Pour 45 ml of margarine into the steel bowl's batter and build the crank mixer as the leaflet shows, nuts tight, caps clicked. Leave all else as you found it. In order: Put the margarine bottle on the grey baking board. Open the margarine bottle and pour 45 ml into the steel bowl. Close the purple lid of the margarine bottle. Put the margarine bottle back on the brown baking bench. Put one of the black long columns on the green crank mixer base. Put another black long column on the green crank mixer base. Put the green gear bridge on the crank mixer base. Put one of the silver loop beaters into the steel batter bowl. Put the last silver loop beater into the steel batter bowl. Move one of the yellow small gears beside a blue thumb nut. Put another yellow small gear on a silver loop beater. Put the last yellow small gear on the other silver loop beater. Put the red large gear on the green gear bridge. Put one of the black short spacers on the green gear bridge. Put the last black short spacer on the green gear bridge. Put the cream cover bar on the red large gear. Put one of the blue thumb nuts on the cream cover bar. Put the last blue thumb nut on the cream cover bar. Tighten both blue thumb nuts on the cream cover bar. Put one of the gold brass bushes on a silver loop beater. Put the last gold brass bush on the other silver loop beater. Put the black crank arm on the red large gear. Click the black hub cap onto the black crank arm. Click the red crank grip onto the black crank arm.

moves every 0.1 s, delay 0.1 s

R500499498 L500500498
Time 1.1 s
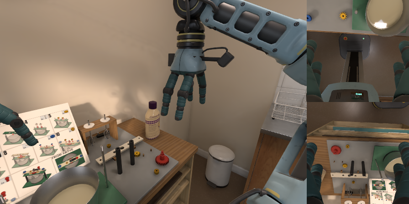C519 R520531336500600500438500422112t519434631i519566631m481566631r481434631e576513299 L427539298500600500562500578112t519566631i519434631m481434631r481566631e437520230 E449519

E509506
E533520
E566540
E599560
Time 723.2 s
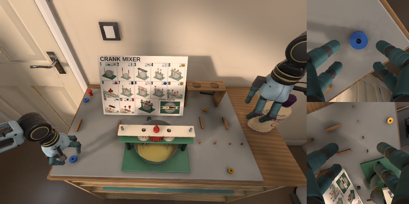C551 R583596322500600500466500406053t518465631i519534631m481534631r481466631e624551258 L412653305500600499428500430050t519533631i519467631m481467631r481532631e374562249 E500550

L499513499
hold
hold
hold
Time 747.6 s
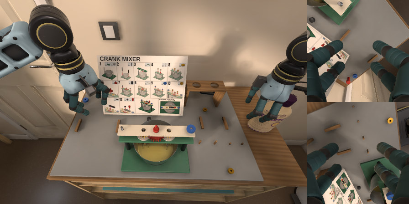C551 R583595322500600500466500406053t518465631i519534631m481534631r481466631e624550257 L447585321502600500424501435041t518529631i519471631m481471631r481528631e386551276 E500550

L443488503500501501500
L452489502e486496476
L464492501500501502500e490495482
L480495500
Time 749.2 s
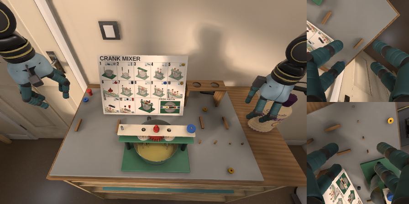C551 R583597322500600500466500406053t518465631i519534631m481534631r481466631e624553257 L425582322500600500423500436041t518529631i519471631m481471631r481528631e379552266 E500550

R500531499e500528500 L500530499e500528499
R500530499e500528500 L500530499e500529500
R500527498e500528500 L499527498e500528500
R499521498e500527501 L499521498e501526501
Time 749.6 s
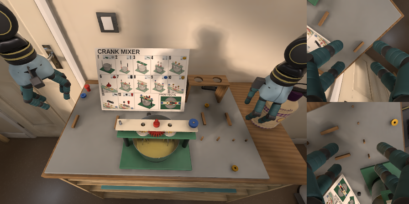C550 R583600320500600500466500406053t518465631i519534631m481534631r481466631e624554256 L425584321500600500423500436041t518529631i519471631m481471631r481528631e379554264 E500550

R499513499e500519501 L500513498e501519502
L500505499
hold
hold
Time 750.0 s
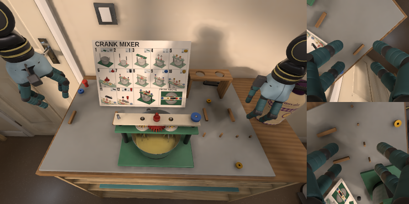C550 R580592321500600500466500406053t518465631i519534631m481534631r481466631e620547257 L422576322500600500423500436041t518529631i519471631m481471631r481528631e376547266 E500550

hold
hold
hold
hold
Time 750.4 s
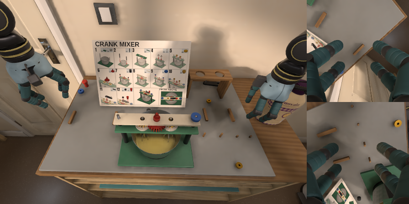C550 R580592321500600500466500406053t518465631i519534631m481534631r481466631e620547257 L422576322500600500423500436041t518529631i519471631m481471631r481528631e376547266 E500550

hold
hold
hold
hold
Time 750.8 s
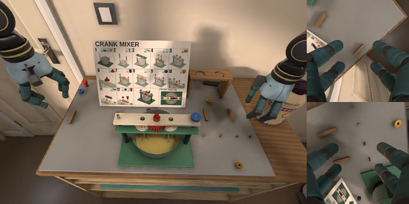C550 R580592321500600500466500406053t518465631i519534631m481534631r481466631e620547257 L422577322500600500423500436041t518529631i519471631m481471631r481528631e376547266 E500550

L496506507503504501500t500504500i500496500m500495500r500505500
L492513516506509502500
L488521525509514504500t500504500i500496500m500496500
L486525530511516505500
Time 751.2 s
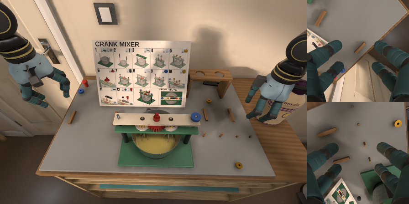C550 R580592321500600500466500406053t518465631i519534631m481534631r481466631e620547257 L420579326499600504419501442047t518532631i519469631m481468631r481532631e376548266 E500550

L485527532512518506500
L484527533512518506500
L483527533513519506500
L483527534513518505500
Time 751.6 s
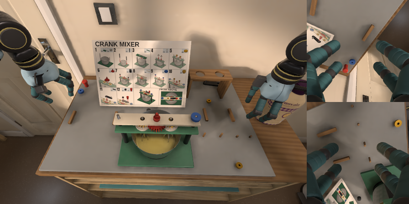C550 R580592321500600500466500406053t518465631i519534631m481534631r481466631e621547257 L414590340494598520407502463050t518533631i519467631m481467631r481533631e376551266 E500550

L483528534514519504500
L483528534514518503500
L483528534514519502500
L483528534514519502500
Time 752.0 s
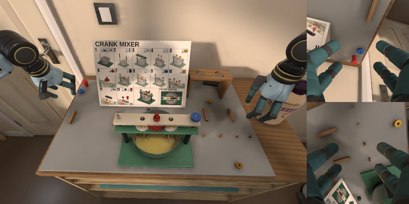C550 R580592321500600500466500406053t518465631i519534631m481534631r481466631e620547257 L409601353497593536401502486050t518533631i519467631m481467631r481533631e376554264 E500550

L483528534515519501500
L483528534515518500500
L483527534515518500500
L483528534514518500500e506510509
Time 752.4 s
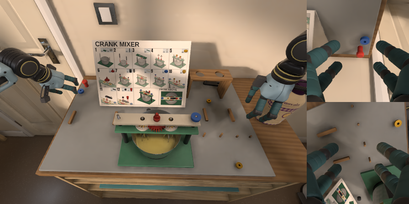C550 R580592321500600500466500406053t518465631i519534631m481534631r481466631e621547257 L403611366507586550400503510050t518533631i519467631m481467631r481533631e376558265 E500550

L485530535513516500500
L489533535512514500500
L495532531508509500500
L500527524
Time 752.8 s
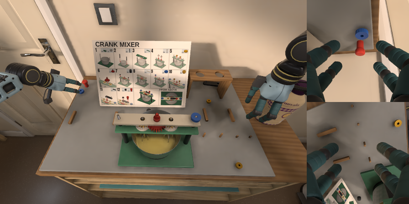C550 R580592321500600500466500406053t518465631i519534631m481534631r481466631e621547257 L399623379518579559404501528050t518533631i519467631m481467631r481533631e381563271 E500550

L502517514
hold
hold
R500499498 L501499499
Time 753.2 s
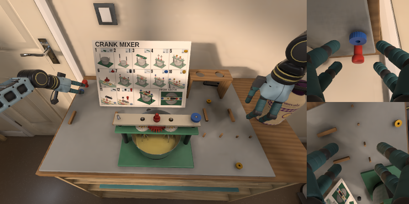C550 R580592321500600500466500406053t518465631i519534631m481534631r481466631e621547256 L400627382518578560404500528050t518533631i519467631m481467631r481533631e384566274 E500550

hold
hold
hold
hold
hold
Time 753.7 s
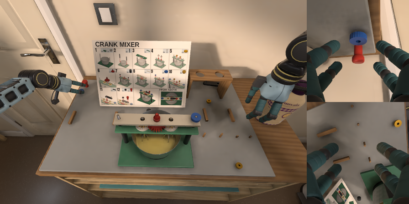C550 R580592321500600500466500406053t518465631i519534631m481534631r481466631e621547256 L400627382518578560404500528050t518533631i519467631m481467631r481533631e384566275 E500550

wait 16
L500500500
L502506505
L504512510501500500500
L505515513
L504514512501499500500
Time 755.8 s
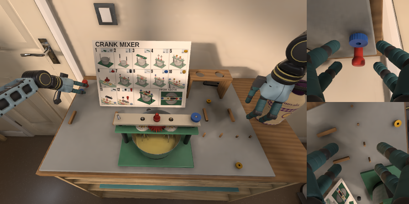C550 R580592321500600500466500406053t518465631i519534631m481534631r481466631e621547257 L401631386518578560404500528050t518533631i519467631m481467631r481533631e388568278 E500550

L502509507
hold
hold
hold
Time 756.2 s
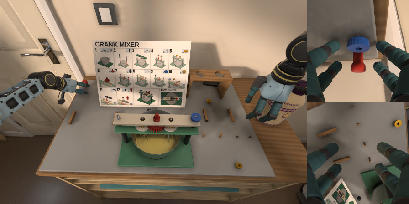C550 R580592321500600500466500406053t518465631i519534631m481534631r481466631e621547256 L401633387518577561404500528050t518533631i519467631m481467631r481533631e390570280 E500550

L500500499
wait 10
Li500499500
hold
hold
hold
hold
Li500499501
hold
hold
hold
hold
hold
hold
Lt500499500i500501500m500501500r500499500
Lt500488500i500512500m500512500r500488500
hold
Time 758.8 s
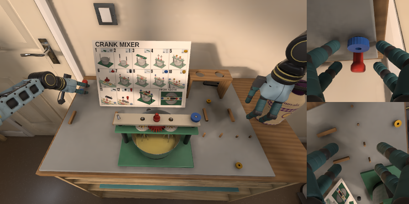C550 R580592321500600500466500406053t518465631i519534631m481534631r481466631e621547257 L401633388518577561404500528046t518530631i519468632m481469631r481531631e390570280 E500550

Lt500487500i500513500m500512500r500488500
Lt500499500i500513499m500511500r500489500
Lt500495499i500508498m500506499r500494499
Lt500491496i500513495m500510496r500490496
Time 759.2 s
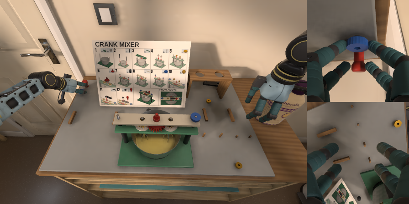C550 R580592321500600500466500406053t518465631i519534631m481534631r481466631e620547257 L401633388518577561404500528026t518521631i519479632m481483631r481517630e390570280 E500550

Lt500486495i500515494m500512494r500488494
Lt500488496
L498493494t500489497i500518494m500507498r500493498
L496481486
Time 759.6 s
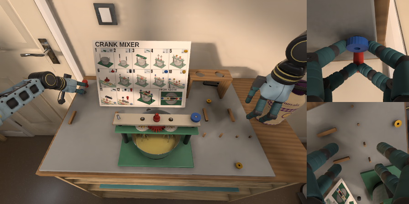C550 R580592321500600500466500406053t518465631i519534631m481534631r481466631e620547256 L401633387517578561404500527024t518518630i519479631m481493626r481507626e389569279 E500550

L495464481t500491498i500515495m500500501r500500501
L495451481t500492498i500514496m500498501r500502501
L503446480500503500500t500491497i500515495m500500499r500501500e480475480
L516450476500506500500t500489497i500517495m500502499r500498499
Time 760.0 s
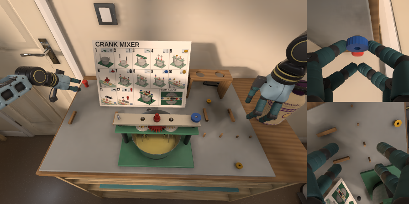C550 R580592321500600500466500406053t518465631i519534631m481534631r481466631e621547256 L401616380518577561404499529024t518519631i519479631m481492627r481508627e381563272 E500550

L529460470500509500500t500489496i500518494m500503498r500497498
L538469465500512499500m500503499r500497499
L542474462499514499500
L544477460499515499500
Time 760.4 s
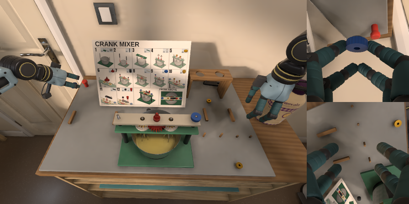C550 R580592321500600500466500406053t518465631i519534631m481534631r481466631e621547256 L412605369525577558408499540023t518518630i519478631m481493626r481507627e376557264 E500550

L544478459500515500500
L545479459500515500500
L545478459500515499500
L545478459499515499500
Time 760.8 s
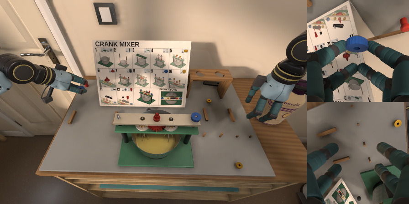C550 R580592321500600500466500406053t518465631i519534631m481534631r481466631e621547257 L427598355534578553417499555023t518518630i519479631m481493627r481507627e373554258 E500550

L545478459499514499500
L544478459499514500500
L545479459500515500500
L544478460500515500500
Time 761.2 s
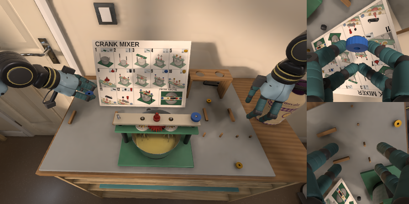C550 R580592321500600500466500406053t518465631i519534631m481534631r481466631e621547257 L445590339543578545429499570023t518518630i519478631m481493627r481507627e372553255 E500550

L544479460500515499500
L544478460499515499500
L544479459499515499500e504494513
L544479460500514500500
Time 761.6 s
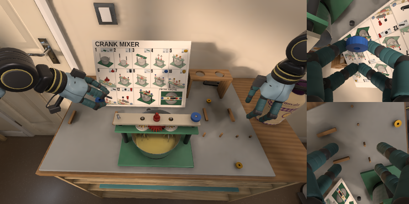C550 R580592321500600500466500406053t518465631i519534631m481534631r481466631e620547257 L459583327550578538440500580023t518518630i519479631m481493627r481507627e373551258 E500550

L539481464500513500500
L532484470500511500500
L521489480500508499500
L511494489
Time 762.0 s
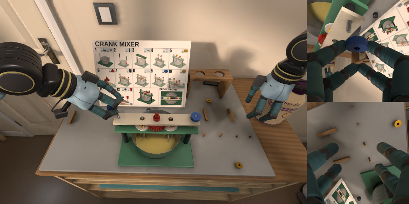C550 R580592321500600500466500406053t518465631i519534631m481534631r481466631e620547257 L471577315554578531452499587023t518518630i519479631m481493627r481507627e375550263 E500550

Lt500493498i500513496m500497501r500502501
L500499498t500496499i500509497m500493502r500507502
Lr500506502
Lm500496502
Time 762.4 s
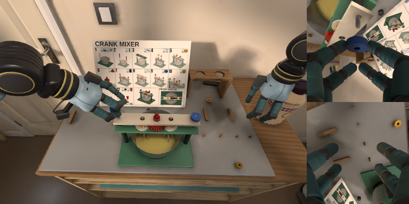C550 R580592321500600500466500406053t518465631i519534631m481534631r481466631e620547257 L472577315555578530452500588025t518519631i519478631m481489628r481511628e375550263 E500550

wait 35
L500500499
L500502499
L501504500
L501505500
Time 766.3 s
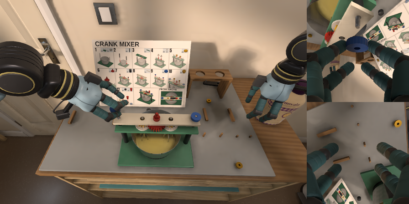C550 R580592321500600500466500406053t518465631i519534631m481534631r481466631e620547257 L472578315555578530452500588025t518519631i519478631m481487629r481513629e375550264 E500550

L501505500
L501505499
L501505499
L500505499
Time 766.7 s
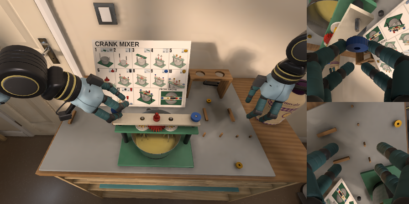C550 R580592321500600500466500406053t518465631i519534631m481534631r481466631e620547257 L472580315555578530452500588025t518519631i519478631m481487629r481513629e375551264 E500550

L500505500
L500506499
L500506499
L500506499
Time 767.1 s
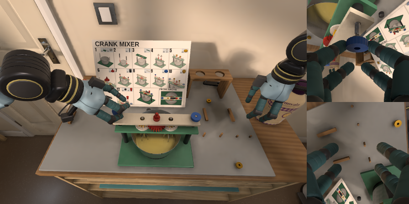C550 R580592321500600500466500406053t518465631i519534631m481534631r481466631e620547257 L473582315555578530452500588025t518519631i519478631m481487629r481513629e375551264 E500550

L499505499
L499505499
L499499499
L500496499i500509498
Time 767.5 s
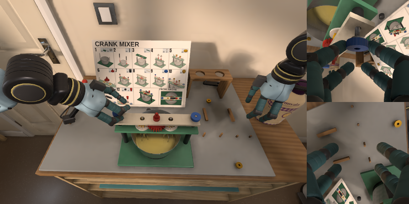C550 R580592321500600500466500406053t518465631i519534631m481534631r481466631e620547257 L472584315555578530452500588024t518519631i519479631m481487629r481513629e375552264 E500550

hold
hold
hold
hold
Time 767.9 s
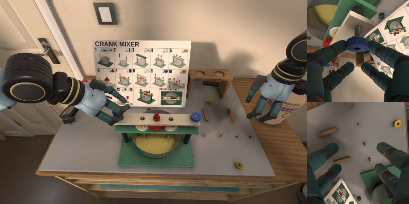C550 R580592321500600500466500406053t518465631i519534631m481534631r481466631e620547257 L473583315555578530452500588024t518519631i519478631m481487629r481513629e375552264 E500550

hold
hold
hold
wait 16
L499494499
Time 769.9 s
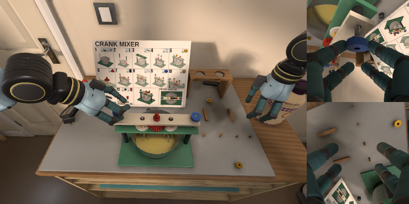C550 R580592321500600500466500406053t518465631i519534631m481534631r481466631e620547257 L473583315555578530452500588024t518519631i519478631m481487629r481513629e375552264 E500550

L499488498
L498484498
L498486498499499500500
L498490498
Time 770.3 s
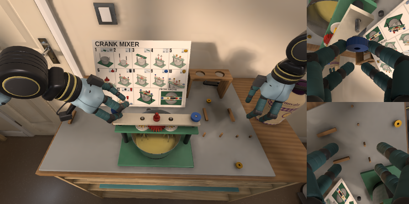C550 R580592321500600500466500406053t518465631i519534631m481534631r481466631e620547257 L472578315555578530452500588024t518519631i519478631m481487629r481513629e375550264 E500550

L499495499
hold
hold
hold
hold
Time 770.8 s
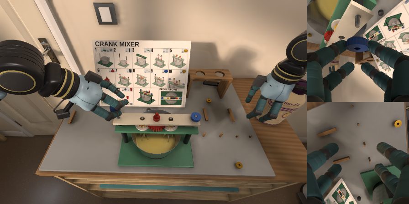C550 R580592321500600500466500406053t518465631i519534631m481534631r481466631e620547257 L472577315555578530452501587024t518519631i519478631m481487629r481513629e375550264 E500550

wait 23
L500502499501500499500
L500504499501500498500
L500506499501500498500
L499506499501500497500
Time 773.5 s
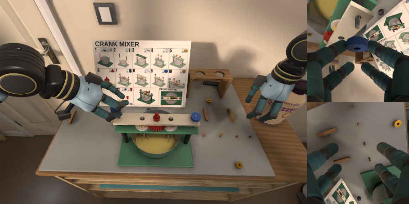C550 R580592321500600500466500406053t518465631i519534631m481534631r481466631e620547257 L472578315556577531451501587024t518519631i519478631m481487629r481513629e375551263 E500550

L499506499
L500506498501500498500
L500506498
L500506499
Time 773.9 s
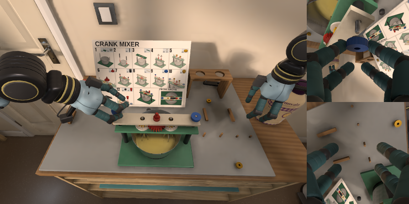C550 R580592321500600500466500406053t518465631i519534631m481534631r481466631e620547257 L472581315558575531452501587024t518519631i519478631m481487629r481513629e374551261 E500550

L499506499500500499500
L499507499
L499507499
L500506499
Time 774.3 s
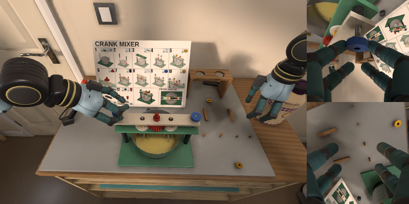C550 R580592321500600500466500406053t518465631i519534631m481534631r481466631e620547257 L472583315559575531452501587024t518519631i519478631m481487629r481513629e374552260 E500550

L500506499
L500506499
L500506499
L500505499
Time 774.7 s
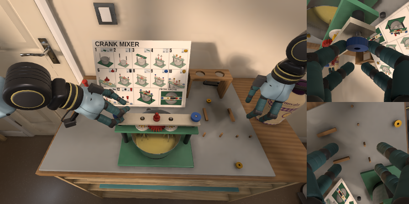C550 R580592321500600500466500406053t518465631i519534631m481534631r481466631e620547257 L472586315559575531452501587024t518519631i519478631m481487629r481513629e374553260 E500550

hold
L500501499
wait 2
Lt500493498i500511497m500502499r500498499
Lt500492498i500512496m500504498r500496499
Lt500491497i500514495m500505497r500495498
Lt500490497i500516495m500506498r500495498
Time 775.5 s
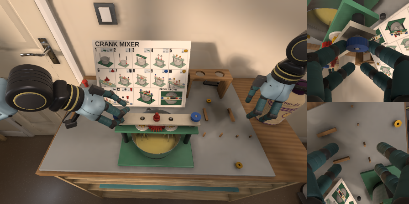C550 R580592321500600500466500406053t518465631i519534631m481534631r481466631e620547257 L472586315559575531452501587023t518518631i519479631m481490628r481510628e374553260 E500550

Li500517494m500505498r500495498
Lt500489496
hold
hold
Lt500490497m500502499
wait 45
Li499517494
hold
hold
hold
Li499517494
Li499517494
Li499517494
Li499517494
Li499517494
Li499517494
Li499517494
Li499517494
Li499517494
Li499517494
Li499517494
Li499517494
Li499517494
Li498517494
Li498517494
Li498517494
Li498517494
Li498517494
Li498517494
R497497498500499500500t500511500i500489500m500489500r500511500 Lt500494498i499510497r500499499
